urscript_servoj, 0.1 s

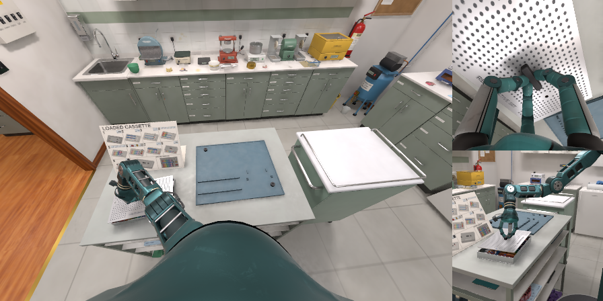R joints -50 43 47 35 -84 94, 390 442 79, 8 -3 -100, 67 -74 8, 6, tips 0 -6 146, 18 10 152, -7 4 147. Torso joints 799. Base. Camera 107 3 828, 63 2 -78, 3 -100 0
servoj([-0.8651, 0.7539, 0.8190, 0.6150, -1.4681, 1.6469])
rq_move(244)
set_thumb([0.000, -0.006, 0.146])
set_index([0.018, 0.010, 0.152])
set_middle([-0.007, 0.004, 0.147])
set_torso([0.799])
set_base([0.000, 0.000, 0.0000])

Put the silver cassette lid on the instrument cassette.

servoj([-0.8643, 0.7455, 0.8313, 0.6153, -1.4631, 1.6473])
rq_move(227)
set_thumb([0.000, 0.008, 0.135])
set_index([-0.018, -0.011, 0.124])
set_middle([0.018, -0.010, 0.126])
